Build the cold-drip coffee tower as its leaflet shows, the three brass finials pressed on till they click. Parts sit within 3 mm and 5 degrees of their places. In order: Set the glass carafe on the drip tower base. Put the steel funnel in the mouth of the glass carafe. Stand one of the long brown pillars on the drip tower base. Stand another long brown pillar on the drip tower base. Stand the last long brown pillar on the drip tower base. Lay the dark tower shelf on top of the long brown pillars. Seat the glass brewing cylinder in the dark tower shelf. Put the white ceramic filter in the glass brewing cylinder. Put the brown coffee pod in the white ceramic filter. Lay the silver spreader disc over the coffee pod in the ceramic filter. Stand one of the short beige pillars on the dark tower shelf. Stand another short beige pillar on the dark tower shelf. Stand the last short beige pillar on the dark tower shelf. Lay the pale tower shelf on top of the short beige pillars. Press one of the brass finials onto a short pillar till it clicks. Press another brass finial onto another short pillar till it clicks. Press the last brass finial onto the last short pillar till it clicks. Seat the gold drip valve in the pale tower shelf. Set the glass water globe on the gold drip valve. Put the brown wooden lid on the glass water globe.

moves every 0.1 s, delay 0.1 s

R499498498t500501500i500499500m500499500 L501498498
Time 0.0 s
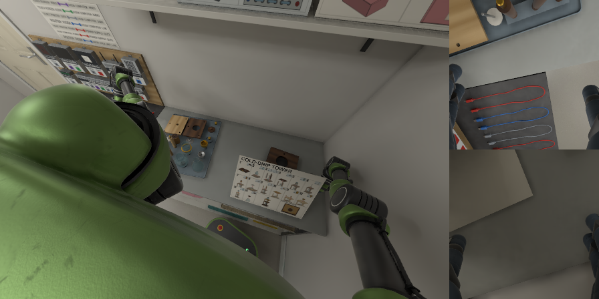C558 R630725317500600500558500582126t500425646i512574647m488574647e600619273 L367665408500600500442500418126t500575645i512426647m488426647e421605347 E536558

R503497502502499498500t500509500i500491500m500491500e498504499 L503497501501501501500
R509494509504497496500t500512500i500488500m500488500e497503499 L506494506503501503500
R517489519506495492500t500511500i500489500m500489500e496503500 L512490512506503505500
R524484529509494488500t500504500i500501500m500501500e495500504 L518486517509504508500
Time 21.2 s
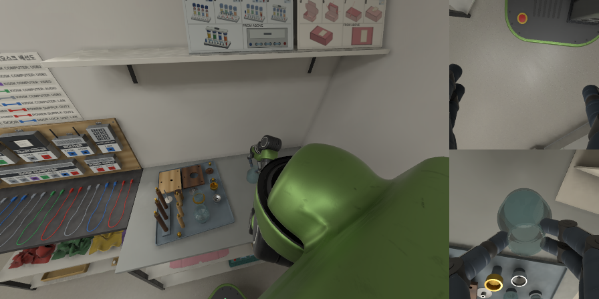C541 R554666402500600498552498414032t500476645i512525646m488524646e544652317 L457718195491599509572513431126t500575645i512426647m488426647e507630146 E453541

R559499529501513499500
R560500526500513499500
R561499524500513499500
R562499522500514499500
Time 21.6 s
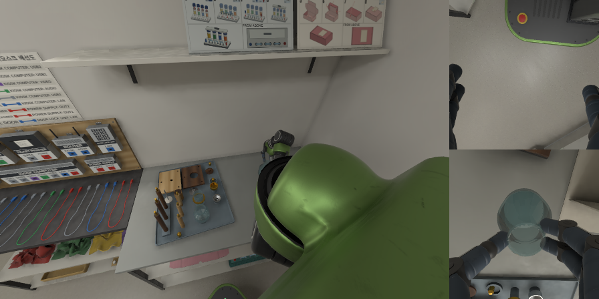C541 R575667413500600497537498407032t500476645i512525646m488524646e553645326 L457718195491599509572513431126t500575645i512426647m488426647e507630146 E453541

R562499521501514499500
R563499520501513499500
R562500520501513499500
R558501519500512499500
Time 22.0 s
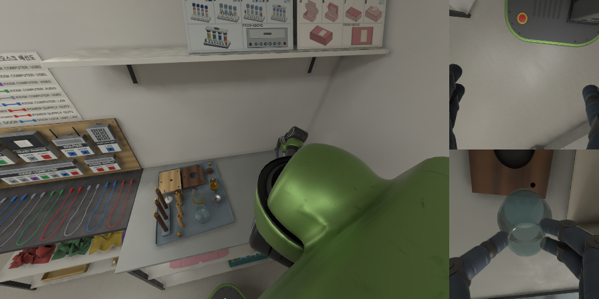C541 R597667420500600497521497402032t500476645i512525646m488524646e564635333 L457718195491599509572513431126t500575645i512426647m488426647e507630146 E453541

R552504517500512499500
R541513513500510499500
R531523510501508499500
R518528506501505499500
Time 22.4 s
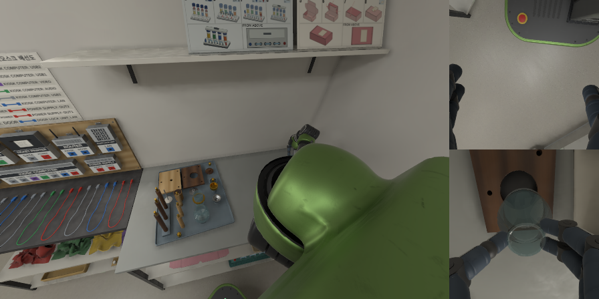C541 R615670426499600496508496400032t500476645i512525646m488524646e572626338 L457718195491599509572513431126t500575645i512426647m488426647e507630146 E453541

R508526503
R501517500
hold
hold
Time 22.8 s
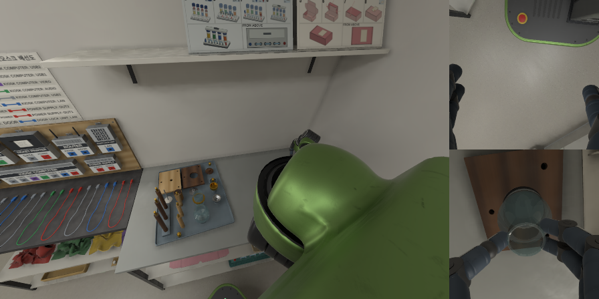C541 R619678427500600497505497400032t500476645i512525646m488524646e572625338 L457718194491599509572513431126t500575645i512426647m488426647e507630146 E453541

hold
hold
hold
hold
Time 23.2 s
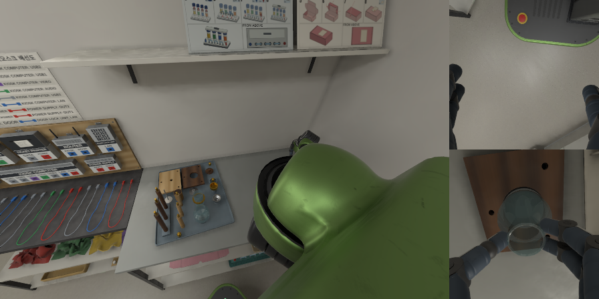C541 R619678427500600497505497400032t500476645i512525646m488524646e572625338 L457718195491599509572513431126t500575645i512426647m488426647e507630146 E453541

R498499499
Rt500512497i500487496m500489497
hold
hold
hold
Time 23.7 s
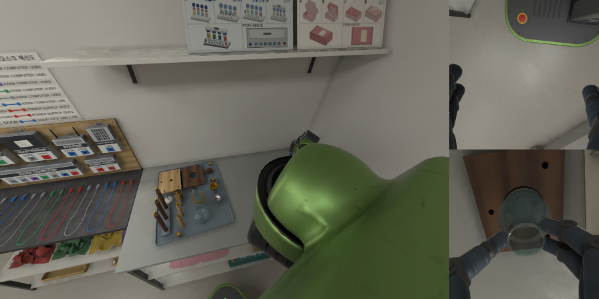C541 R618679427500600497505497400032t500476645i512525646m488524646e572625338 L457718194491599509572513431126t500575645i512426647m488426647e507630146 E453541

R499500499
R499502499501500500500
R499503499
R500503499
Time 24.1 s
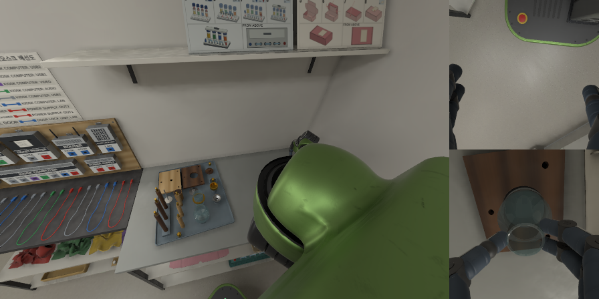C541 R618679427500600498505498400032t500475645i512524646m488524646e572626338 L457718194491599509572513431126t500575645i512426647m488426647e507630146 E453541

R500502499
R500502499
R499502499
R499503499
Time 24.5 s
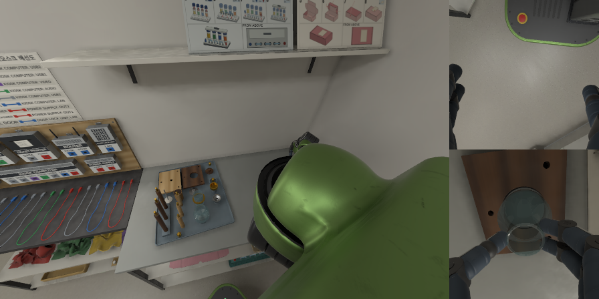C541 R619681427500600498505498400032t500475645i512524646m488524646e572626338 L457718195491599509572513431126t500575645i512426647m488426647e507630146 E453541

R499504499
R499504499
R499505499
R499505499
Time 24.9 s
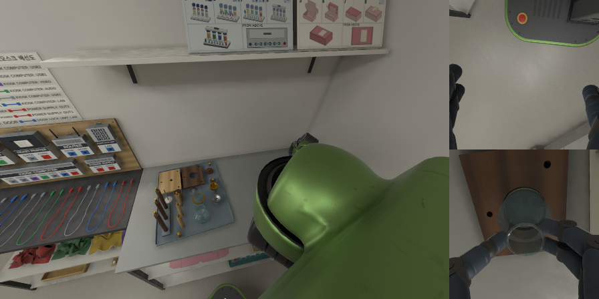C541 R618683427500600498505498400032t500475645i512524646m488524646e572626338 L457718195491599509572513431126t500575645i512426647m488426647e507630146 E453541

R499504499
R500502499
hold
hold
